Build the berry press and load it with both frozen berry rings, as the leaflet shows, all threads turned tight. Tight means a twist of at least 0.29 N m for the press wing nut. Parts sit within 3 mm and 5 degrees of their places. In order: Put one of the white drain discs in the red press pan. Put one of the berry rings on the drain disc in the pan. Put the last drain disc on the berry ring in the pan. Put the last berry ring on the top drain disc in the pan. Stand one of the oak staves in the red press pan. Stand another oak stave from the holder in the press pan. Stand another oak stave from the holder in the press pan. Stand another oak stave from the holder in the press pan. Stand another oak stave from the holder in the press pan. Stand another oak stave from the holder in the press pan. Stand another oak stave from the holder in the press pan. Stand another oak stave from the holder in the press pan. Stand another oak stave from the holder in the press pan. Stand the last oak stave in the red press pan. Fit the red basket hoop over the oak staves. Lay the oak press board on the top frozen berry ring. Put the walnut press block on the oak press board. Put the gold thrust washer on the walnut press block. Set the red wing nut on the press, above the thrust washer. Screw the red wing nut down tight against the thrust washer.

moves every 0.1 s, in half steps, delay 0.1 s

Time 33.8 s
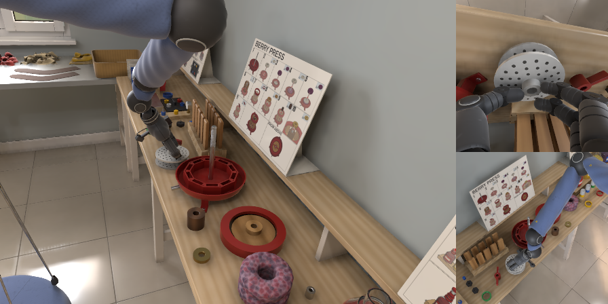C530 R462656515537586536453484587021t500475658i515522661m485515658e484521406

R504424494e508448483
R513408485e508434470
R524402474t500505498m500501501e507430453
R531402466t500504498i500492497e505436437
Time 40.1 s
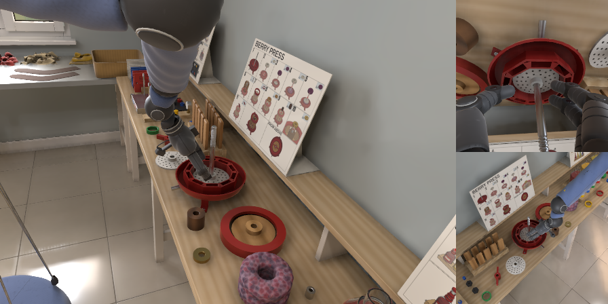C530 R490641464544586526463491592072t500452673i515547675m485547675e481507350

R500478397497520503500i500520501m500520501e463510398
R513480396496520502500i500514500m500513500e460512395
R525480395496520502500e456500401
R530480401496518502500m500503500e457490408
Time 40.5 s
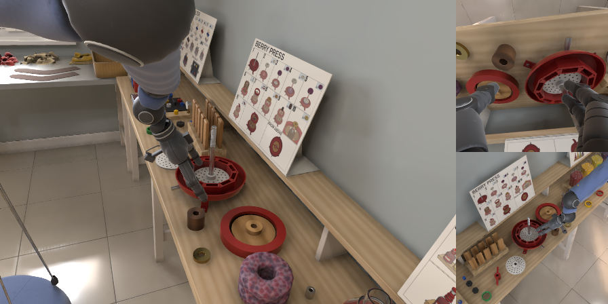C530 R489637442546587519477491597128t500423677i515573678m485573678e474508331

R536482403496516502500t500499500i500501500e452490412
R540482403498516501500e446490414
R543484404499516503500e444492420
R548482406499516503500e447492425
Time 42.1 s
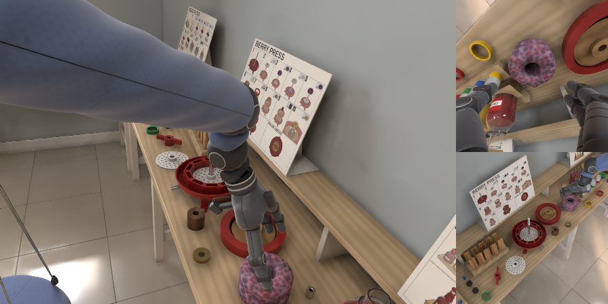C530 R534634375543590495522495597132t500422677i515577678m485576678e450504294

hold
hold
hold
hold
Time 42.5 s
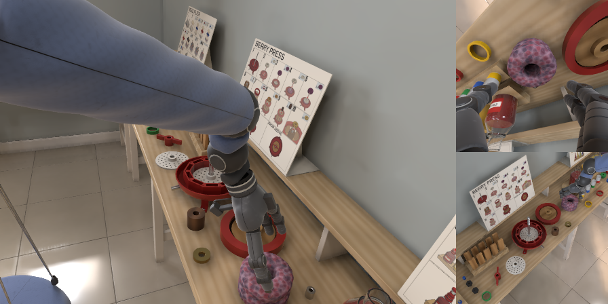C530 R534635375543590494522495597132t500422677i515577678m485576678e450504294

hold
R501518502
R504538500
R504546500
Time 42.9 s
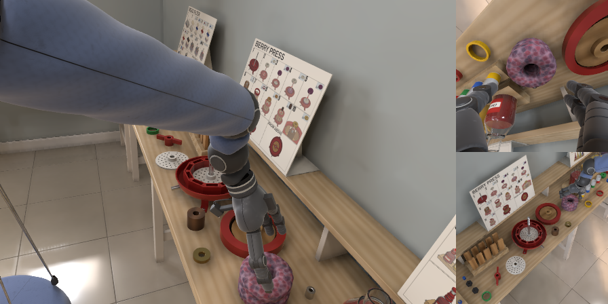C530 R535636375543590494522496597132t500422677i515577678m485576678e451505295

R498544501501500497500
R497538499
R496530500
R496516502500500500500
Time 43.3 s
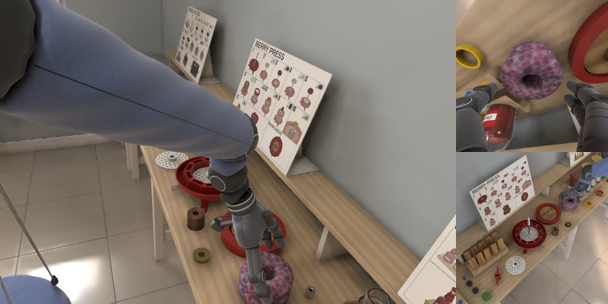C530 R536647375544590494523495597132t500422677i515577678m485576678e453508298

hold
hold
hold
hold
hold
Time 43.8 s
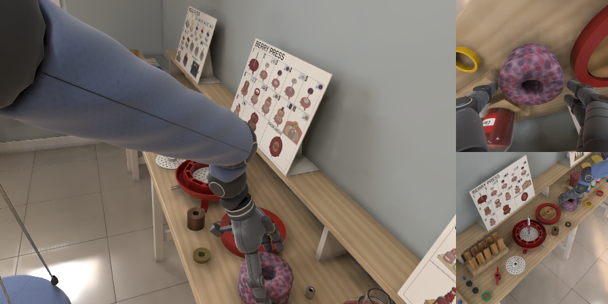C530 R535649375544590494523495597132t500422677i515577678m485576678e454509299

hold
hold
R498494501
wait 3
Rt500506500i500495500m500496500
hold
Ri500495500m500496500
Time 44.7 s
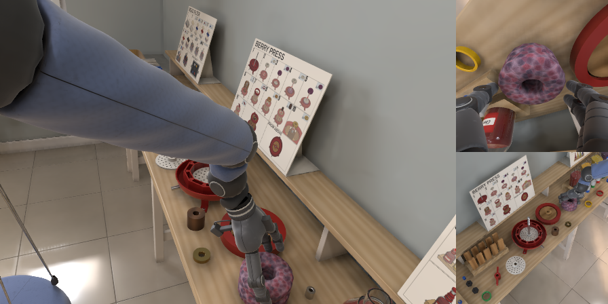C530 R536649375544590494523495597128t500424677i515574678m485575678e454509299

Ri500495500m500495500
Rt500497500i500495500
Ri500495500m500495500
Ri500500501m500495500
Ri500501500m500495500
Rm500495500
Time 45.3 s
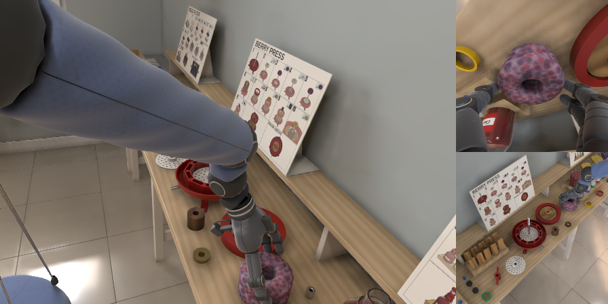C530 R536649375544590494523495597122t500424677i515570678m485567678e454509299

Rm500495500
Rm500495500
Rm500495500
Rm500495500
Rt500504500i500499500m500499500
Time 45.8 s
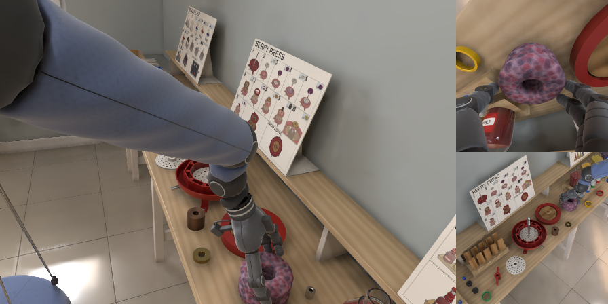C530 R536649375544590494523495597119t500424677i515571678m485561678e454509299

Rt500509501i500495501m500496501
hold
Rt500508500i500494500m500494500
Ri500494501
Rt500508501i500493501m500493500
Rt500509501i500492501m500492500
Rt500511501i500491501m500491500
Rt500512501i500490501m500490500
hold
R496486502t500514501i500488501m500489500e502496504
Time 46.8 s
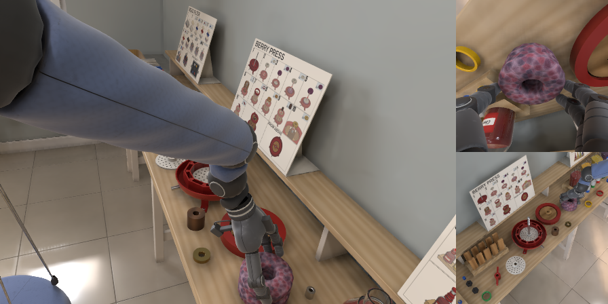C530 R536649375544590494523495597113t500429677i515569678m485559678e454509299

R496464502e498486495
R495446509500498500500t500516501i500487501m500488500
R488436523500494500500
R480434544500488500500t500518501i500486501m500486500
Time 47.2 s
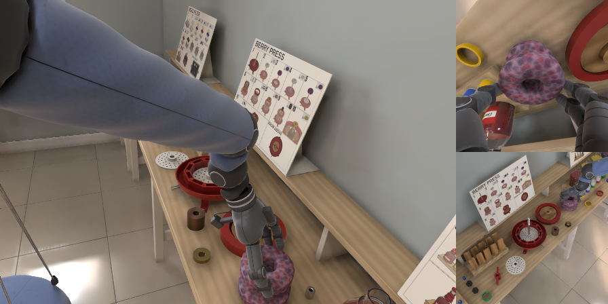C530 R535642376544590495521495598112t500429677i515568678m485559678e453506297

R474434569500482500500
R468436585498480501500e518484520
R466440592498480501500
R465442594500480500500
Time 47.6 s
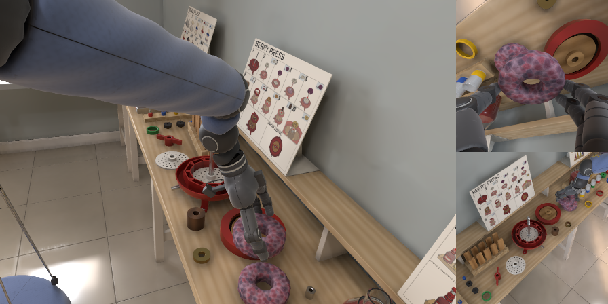C530 R530630389544590500510495599112t500429677i515568678m485559678e453503298

R463442593500480500500e525482532
R463442593500478500500e530476537
R464442595500478500500e532476543
R465444592501480502500e527478541
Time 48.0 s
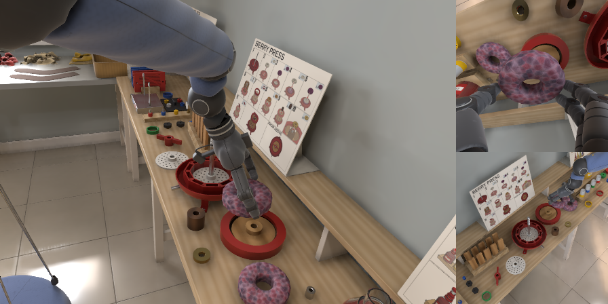C530 R523619409544590507495495600112t500429677i515568678m485559678e459499305

R463444593501480502500
R464446595500480500500
R464448595500480500500
R464448595500478500500e530474557
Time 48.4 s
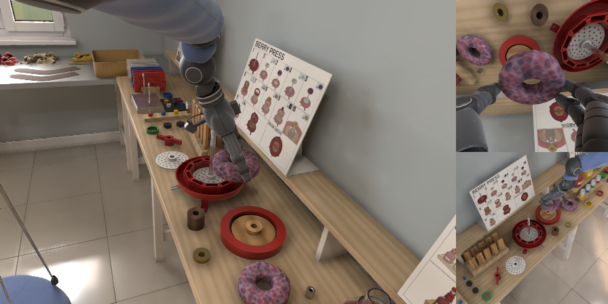C530 R515607432542590514478495597112t500429677i515568678m485559678e466494316

R462448596500478500500e528470558
R463450598500478500500e528472562
R462456596501478502500e525478561
R461460599501474502500e524482564
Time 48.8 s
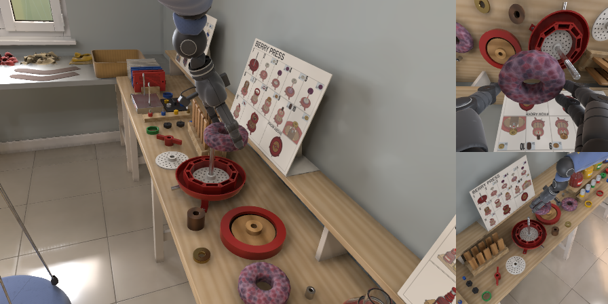C530 R507597452539590520462496592112t500429677i515568678m485559678e472488329

R461468599500474500500e523486562
R466484585500474500500e519498553
R476508559501480502500e512510532
R485516531501486502500
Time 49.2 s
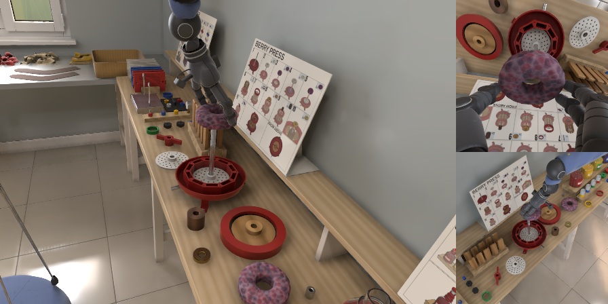C530 R500592470535590526447496585112t500429677i515568678m485559678e478484344

R493506510
R496496502502498499500
hold
hold
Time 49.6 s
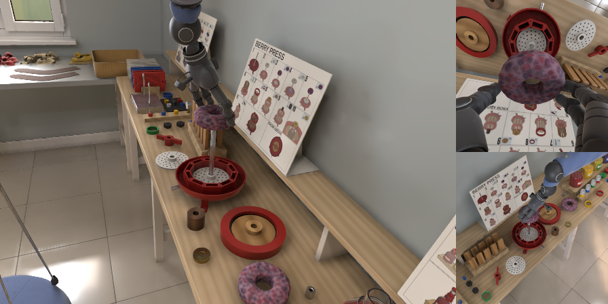C530 R499595474533590529442495581112t500429677i515568678m485559678e478485346

hold
hold
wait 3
R496496500
R495496498
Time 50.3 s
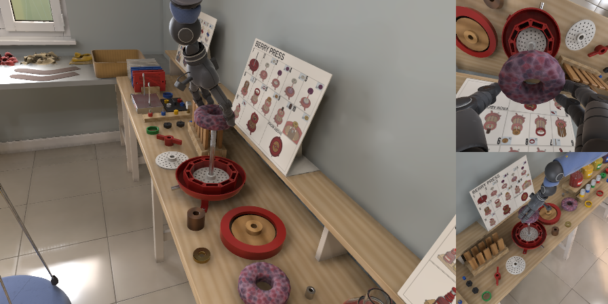C530 R499595474533590529442495581112t500429677i515568678m485559678e478485346

hold
hold
hold
R498510505
R499528507
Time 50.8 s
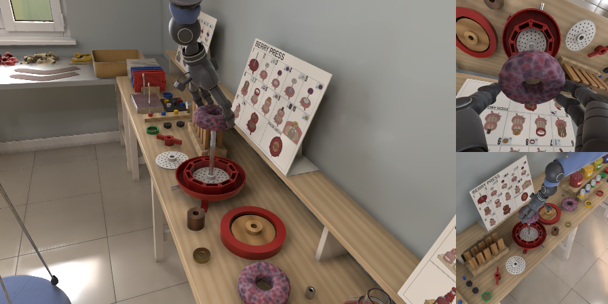C530 R499595474533590529442495581112t500429677i515568678m485559678e478485346

R500544504
R499552503
R496566500e506536508
R496576500e505542506
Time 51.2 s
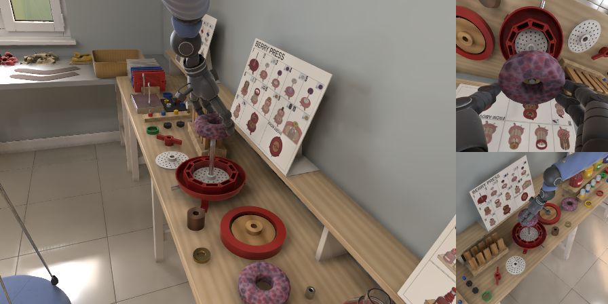C530 R499605475533590528442495581112t500429677i515568678m485559678e480491348

R496582500e505548506
R496580500e504550505
R496582500e502552505
R495580498e502548505
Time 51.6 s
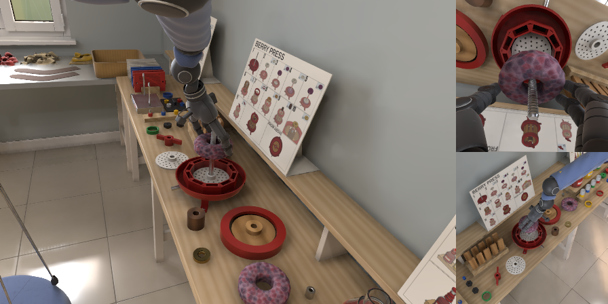C530 R499623475533590528442496582112t500429677i515568678m485559678e481500351

R496560500
R496540500
R496518500
hold
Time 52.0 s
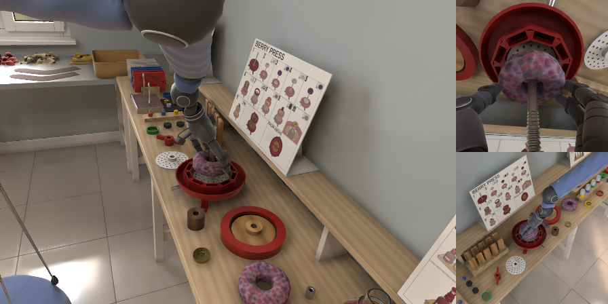C530 R499636475533590529442495581112t500429677i515568678m485559678e481508353

hold
hold
hold
R498508501
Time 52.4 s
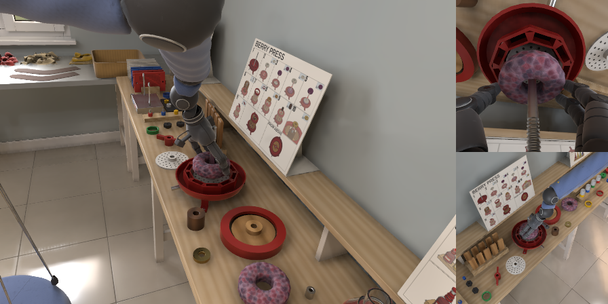C530 R499638475533590529442495581112t500429677i515568678m485559678e481509353

R499522503
R497526503
R496520502
R497510499
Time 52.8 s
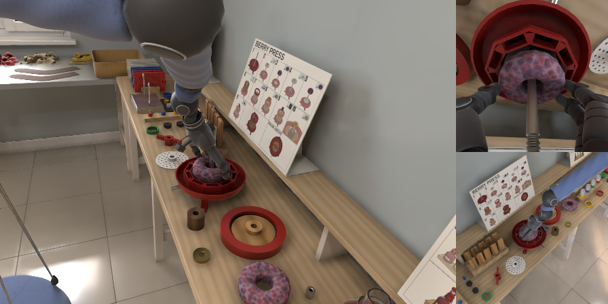C530 R499643475533590529442495581112t500429677i515568678m485559678e482511354

R497500499
hold
hold
hold
hold
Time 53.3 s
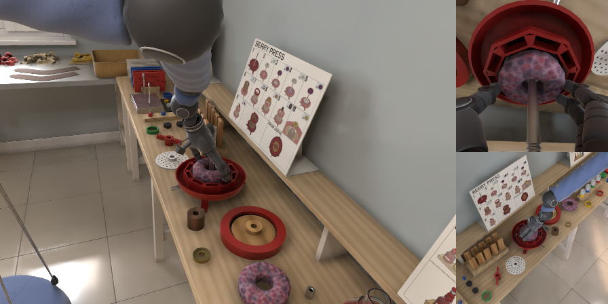C530 R499644475533590529442495581112t500429677i515568678m485559678e481513354

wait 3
R497496503t500510501i500493500m500493500
R499494503t500501500i500500501m500500501
R498494501t500498500i500502500m500502500
Rt500497500i500503500m500503500
Rt500496500i500503500m500504500
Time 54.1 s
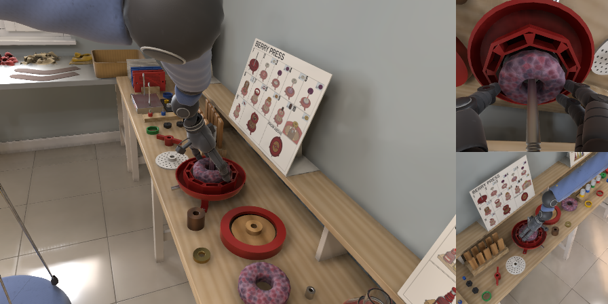C530 R500644475533590529442495581114t500428676i515570679m485560679e482513354

R496496500t500495500i500507500m500514500
R496486502t500497500i500504500
R498474501i500501499e500484496
R498462501e500476496
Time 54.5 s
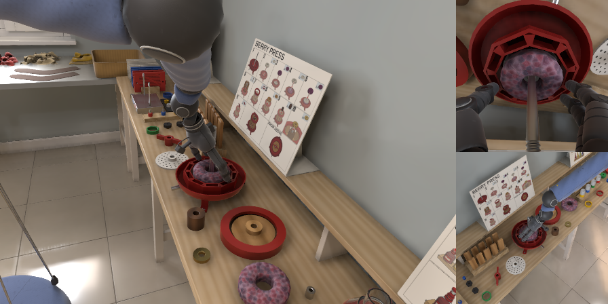C530 R499643475533590529442495581128t500423677i515575679m485571679e482512354

R497454499t500501500i500499500m500501499
R496460500
R498466501
R498482501
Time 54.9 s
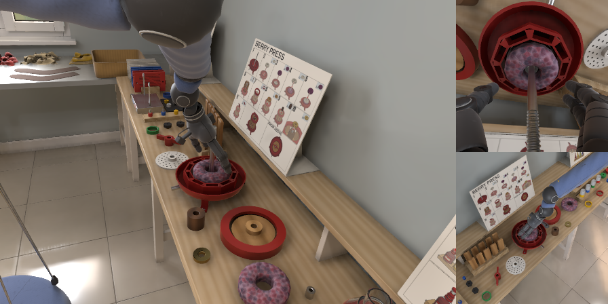C530 R499635475533590529442495581128t500424677i515574678m485574678e481507352

hold
hold
hold
R475492487500494500500t500504500i500497500m500495500
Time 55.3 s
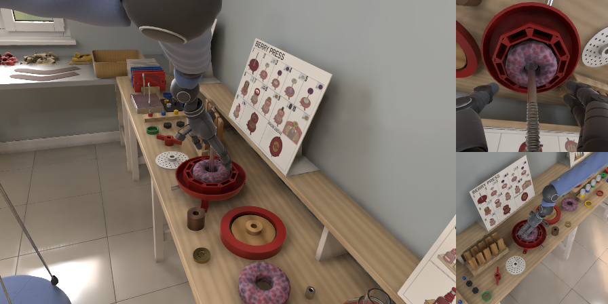C530 R499633475533590529442495581128t500424677i515574678m485574678e481506352

R449486474501486502500t500512500i500489500m500487500
R424478472503476501500i500489500m500487500e484494439
R410474485505468502500t500509500i500489500m500487500e481492443
R406474516505464502500t500505500i500489500m500487500e491498469
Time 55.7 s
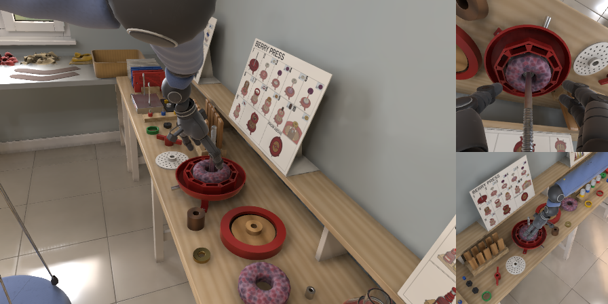C530 R490631471530590533434494575109t500433677i515566678m485564678e479505344

R413476545504462505500t500504500i500489500m500487500e503500501
R432480574504464505500t500506500i500489500m500487498e511500535
R449482591504468505500t500508500i500488497m500488491e516500556
R459488599503470503500t500509500i500488493m500487486e523502571
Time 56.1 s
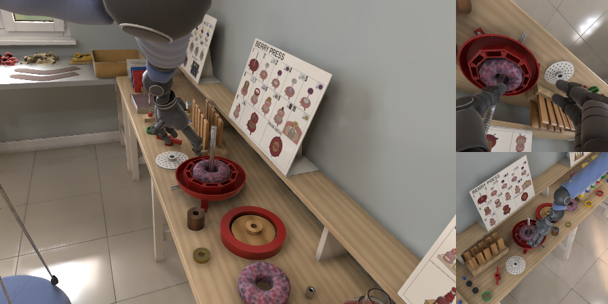C530 R472626479518589542417491555090t500439677i515554678m485549677e479504345

R466492601503472503500t500509500i500488488m500488485e521504576
R467508598503470503500t500510496i500487485m500496493e518516575
R472522594505468502500t500512490i500490489m500497496e511528574
R475548581505466502500t500512485i500497493m500498498e509542564
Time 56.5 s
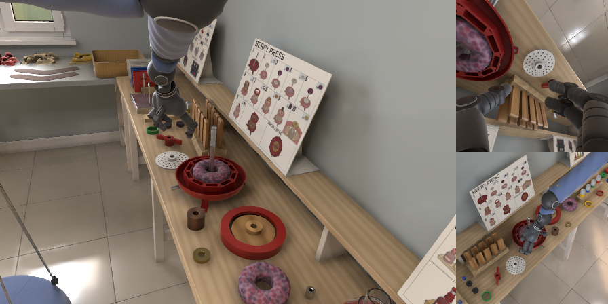C530 R465626500506588547407488536063t500450676i515537666m485534662e484505363

R479570566506466504500t500512486i500498498e505550559
R487586545506468504500t500509496i500499498m500497498
R493592523505472502500t500497502i500499500m500499500
R497576508504482500500t500499498
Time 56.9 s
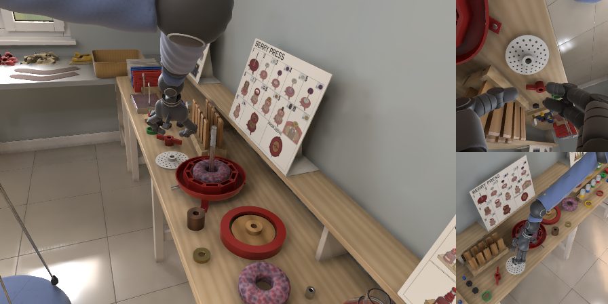C530 R461637514494587549402485514045t500465661i515532660m485532660e485514377

R498556501502492499500t500500496e496536511
R497528499t500502498i500499500m500499500e498518505
Rt500506498i500494498m500494498e499506503
R497500499t500502499i500500501m500500499
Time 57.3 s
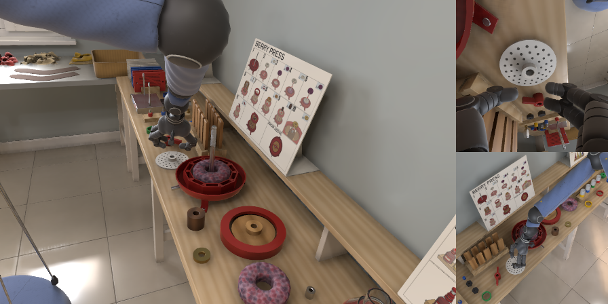C530 R460652517488586550401485502044t500465659i515532660m485531660e485521381

Rt500504498i500498500m500498500
Rt500499500i500503501m500503501
hold
hold
R498516501
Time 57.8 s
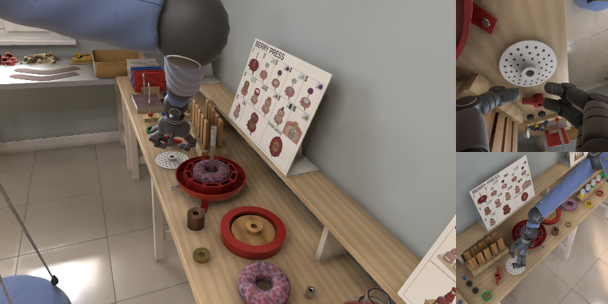C530 R460653517488586550401485502040t500468658i515531660m485530660e485522381

R498532501501500502500
R498540501
R498536501
R496532500
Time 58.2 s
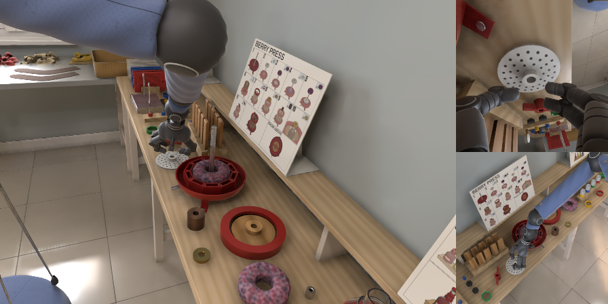C530 R460658517487586550401484502041t500467659i515531660m485531660e484526381

R498524501e498514505
R496512502
R496502502
hold
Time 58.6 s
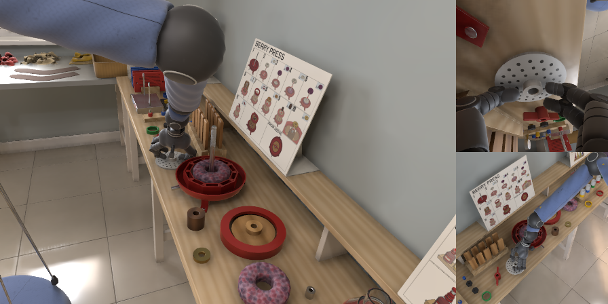C530 R460664517487586550401484502041t500468658i515531660m485531660e484529383

Rt500499501
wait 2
Rt500509501i500492500m500492500
Rt500512501i500488500m500488500
Rt500501500i500499500m500499500
Rt500499499i500500499m500501499
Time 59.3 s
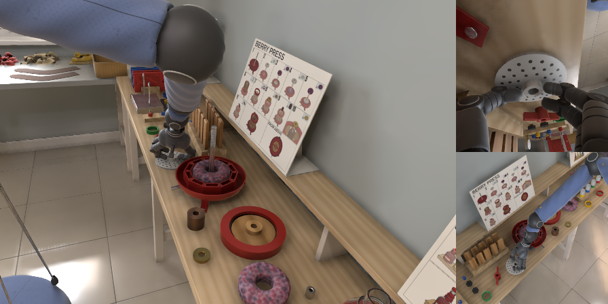C530 R460664517488586550401484502034t500472658i515528660m485528660e484529383

Rt500500498i500499499m500501499
Rt500505498i500496498m500496498
Ri500495499
Rt500505499i500495499m500496499
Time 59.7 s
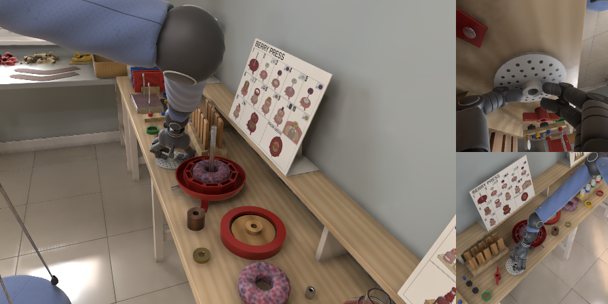C530 R460664517487586550401484502028t500475657i515526659m485525659e484529383

Rt500502500i500497500m500499501
Rt500503499m500499500
Ri500496499
R498488501t500504498i500495499m500499499
R498468501t500503499m500499500
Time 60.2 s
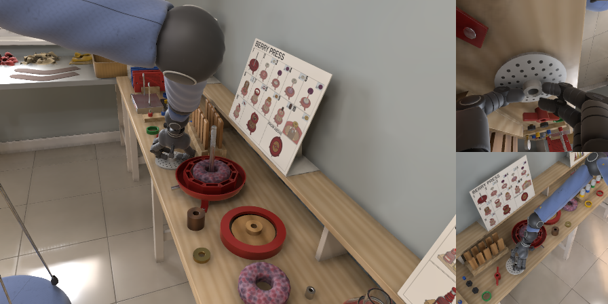C530 R460664517487586550401484502025t500476658i515525659m485522658e484529383

R498444501t500501500i500497500m500500501
R498428501499504498500m500501501e506458484
R501416497499508498500t500502499i500497499e505454478
R504402494500510500500t500503499i500496499m500499500e504448470
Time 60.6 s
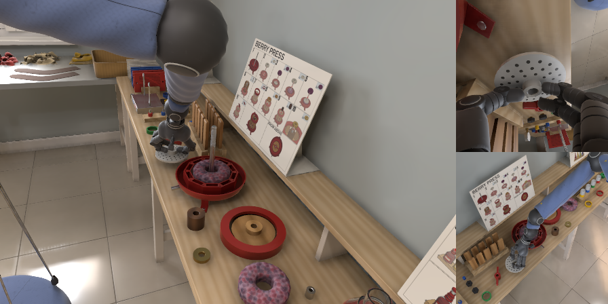C530 R460654516488586550401484504025t500476658i515525660m485521659e484523380

R510394487500512500500t500504498e503442462
R518390481500514500500i500495499e500438456
R524394474498514501500t500505497i500494498m500498499e498442451
R533398466498514501500e496442443
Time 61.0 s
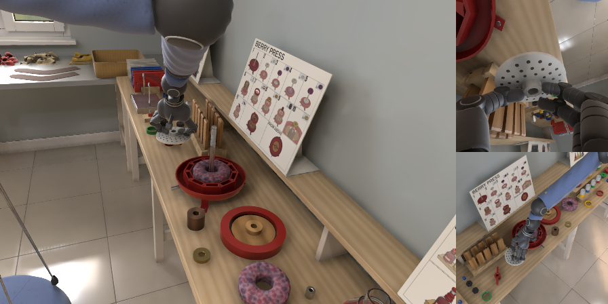C530 R463633514493585552402485513024t500476658i515525660m485521659e485511372

R540404458500514500500t500506497i500493497m500498499
R547412448500514500500t500506498i500493498m500498500e485452428
R553424441498514501500e483456427
R557434437498514501500e479466424
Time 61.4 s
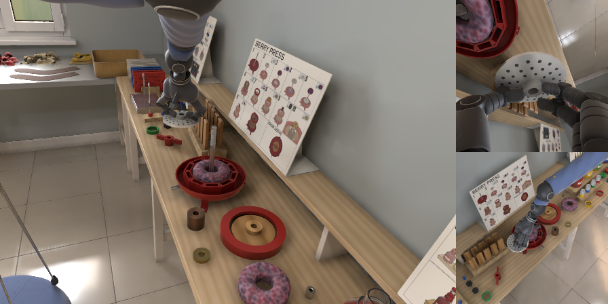C530 R470615506498585552404485522023t500476658i515525660m485519658e483499358

R564442432500514500500e475474419
R567448429500514500500e473480424
R567458429498514501500e473486424
R569472428498516501500t500506497i500492497m500499500e473496429
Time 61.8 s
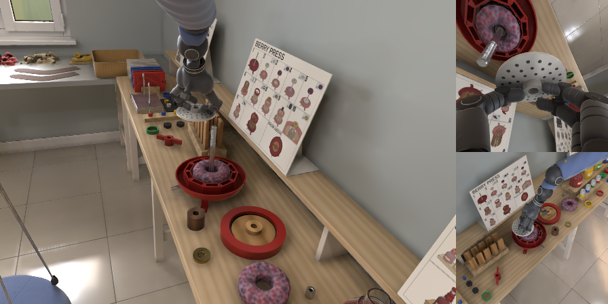C530 R486600490504585552407484533022t500477659i515525660m485518658e478492341

R558492439499516498500e477504444
R535518460499514498500e488512473
R514526483
R503512497
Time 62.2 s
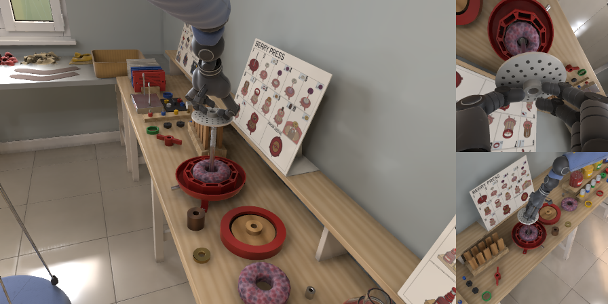C530 R498599477509586551411484543022t500477659i515525660m485517658e473492330

hold
R496496500
R497498499500502500500
hold
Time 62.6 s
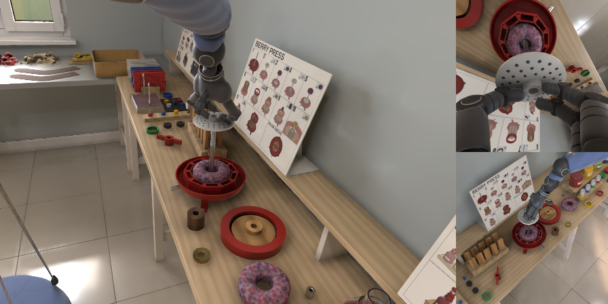C530 R499601476510586551412484544022t500477659i515525660m485517658e473493330

hold
R496496502
hold
hold
R497508503497500499500
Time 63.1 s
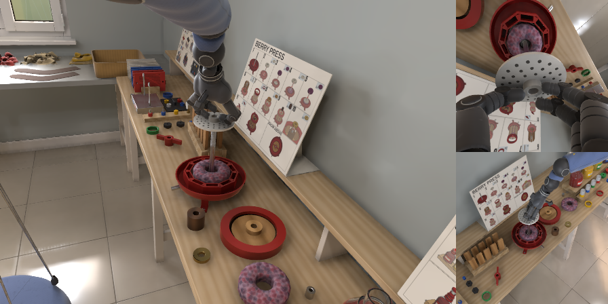C530 R499601476510586551412484545022t500477659i515525660m485517658e473493330

R498518505496500500500
R499526503
R498528501
R496544500
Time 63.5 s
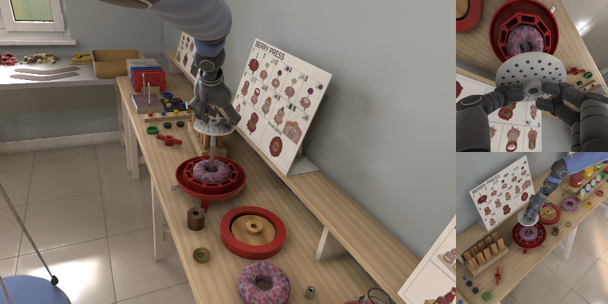C530 R500606476510587549412485545022t500477659i515525660m485517658e474495332

R496562500
R496584502e510540517
R498592501e508540518
R498590501e506546519
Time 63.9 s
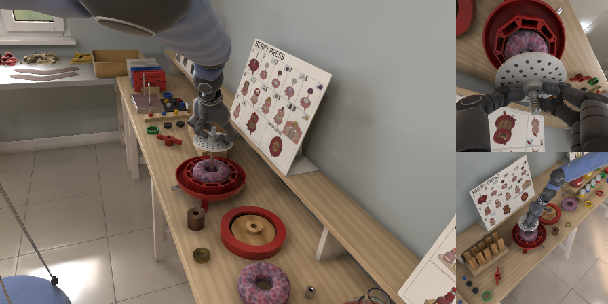C530 R499621477510587549412485545021t500477659i515524660m485517658e475501335

R496582500e506544517
R496564500
R496544500
R498530501
